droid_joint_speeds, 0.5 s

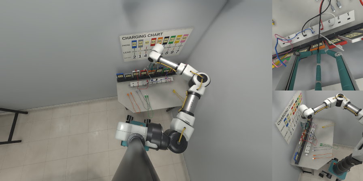R joints 96 23 -99 89 91 -81 7, 650 -40 177, 9 1 -100, 50 87 5, 0, tips 0 -4 200, 5 5 199, -3 7 200. Torso joints 430. Base. Camera 35 6 1079, 35 7 -93, 20 -98 0

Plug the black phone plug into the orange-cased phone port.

[0.01, -0.01, 0.01, -0.02, 0.01, -0.01, -0.01, 0.85, 0.000, -0.005, 0.003, 0.004, 0.003, 0.003, -0.005, 0.002, 0.002, 0.000, 0.000, 0.000, 0.000]
